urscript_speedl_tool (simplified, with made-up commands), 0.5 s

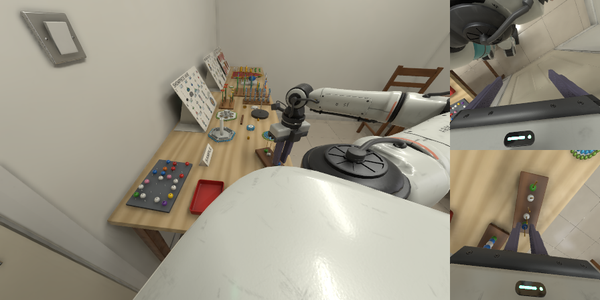R 218 423 449, 0 100 0, 95 0 32, 24. L -251 198 -269, 0 100 0, -50 0 -87, 128. Base. Head -60 39. Camera 488, 0 64 77, 100 0 0

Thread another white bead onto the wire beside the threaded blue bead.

right: speedl(in_tool([0.010, -0.061, -0.155, 0.01, -0.01, 0.05]), a=5)
right: rq_move(208)
left: speedl(in_tool([0.000, 0.000, 0.000, 0.00, 0.00, 0.00]), a=5)
left: rq_move(0)
set_base([0.000, 0.000, 0.000])
set_head([0.00, 0.00])
